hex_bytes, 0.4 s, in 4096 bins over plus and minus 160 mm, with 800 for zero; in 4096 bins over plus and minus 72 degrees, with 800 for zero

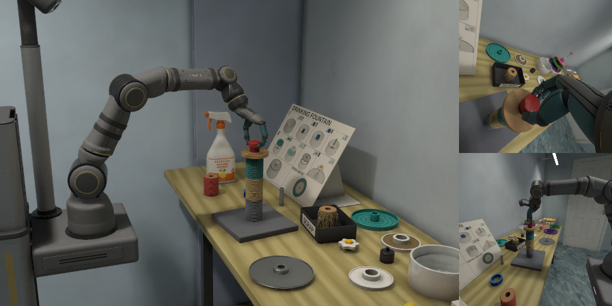R 78 450 1632, 0 100 1, 82 0 -58, 31, tips 12 17 104, 19 61 105, 3 61 105. Base. Camera 722, 0 28 96, 100 0 0

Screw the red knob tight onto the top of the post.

7FC7F98007FA80290FCCD810804805800800800800800800800800800
